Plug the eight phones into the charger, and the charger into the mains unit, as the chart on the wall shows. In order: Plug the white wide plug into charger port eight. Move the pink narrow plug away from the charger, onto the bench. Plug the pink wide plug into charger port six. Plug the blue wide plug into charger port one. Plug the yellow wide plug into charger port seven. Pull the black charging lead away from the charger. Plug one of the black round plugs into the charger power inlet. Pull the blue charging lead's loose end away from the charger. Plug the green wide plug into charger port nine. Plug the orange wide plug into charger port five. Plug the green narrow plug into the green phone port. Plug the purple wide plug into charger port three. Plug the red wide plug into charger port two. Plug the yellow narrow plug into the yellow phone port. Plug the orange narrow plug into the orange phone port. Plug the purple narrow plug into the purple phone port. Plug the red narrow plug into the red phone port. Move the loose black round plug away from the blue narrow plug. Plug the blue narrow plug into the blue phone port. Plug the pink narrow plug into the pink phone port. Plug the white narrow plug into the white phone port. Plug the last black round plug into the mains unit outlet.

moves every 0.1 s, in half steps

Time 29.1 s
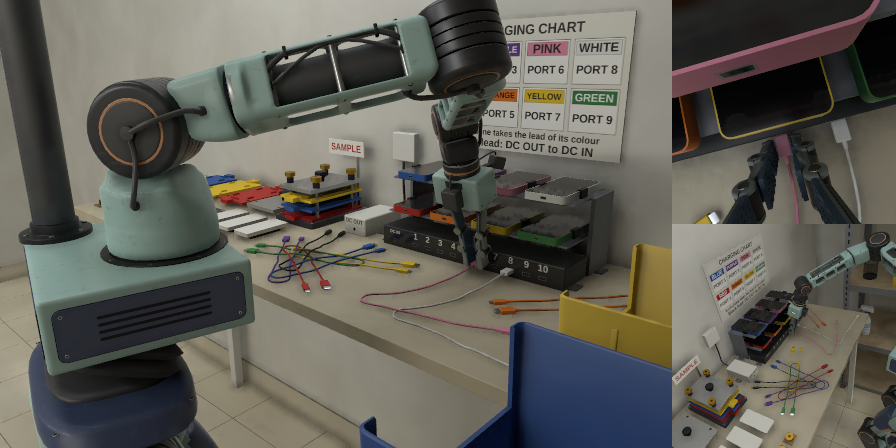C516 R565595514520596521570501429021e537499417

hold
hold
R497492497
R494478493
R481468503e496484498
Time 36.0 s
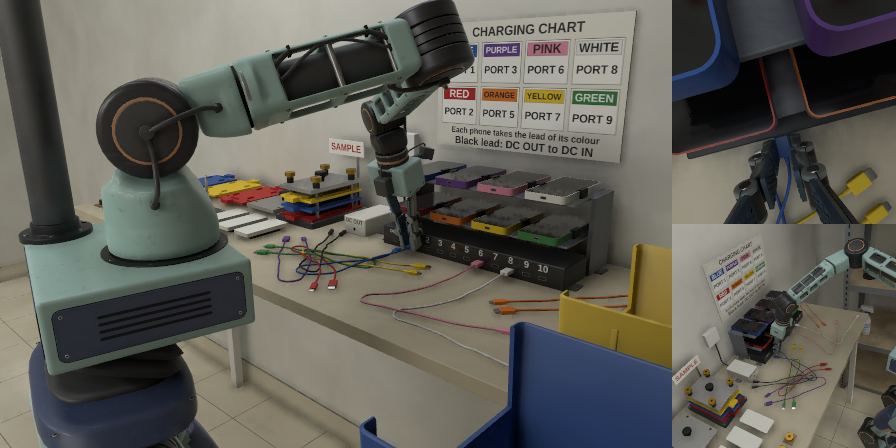C516 R537595542520596521570500429015e533498446

R497498497
hold
hold
R497498497499500502510
R497498497499500502507
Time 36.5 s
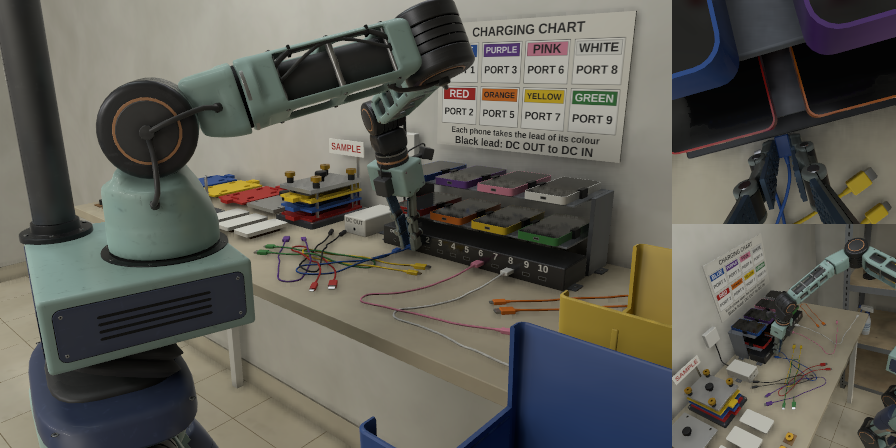C516 R536595542520596520570501429018e533498445

hold
hold
R498494499e501502498
R495482496e501494494
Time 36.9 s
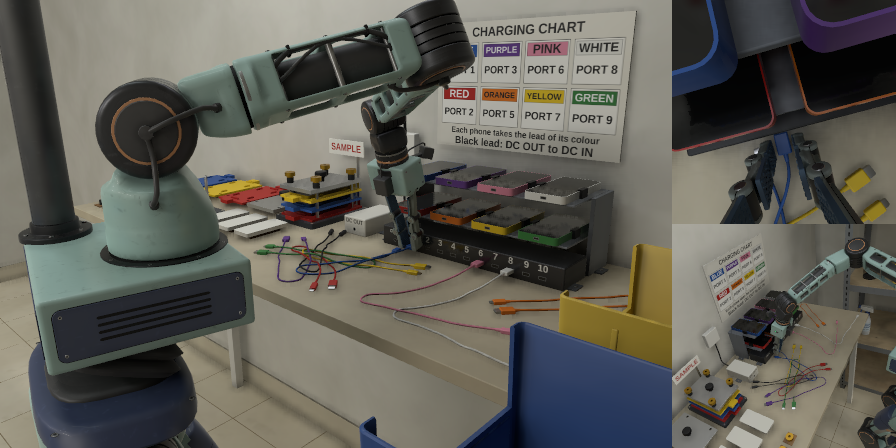C516 R536595542520596520570501429022e533498445

R495474487498508499500e498484495
R495474481500524500500
R498484475500542500500
R503494473500558500500
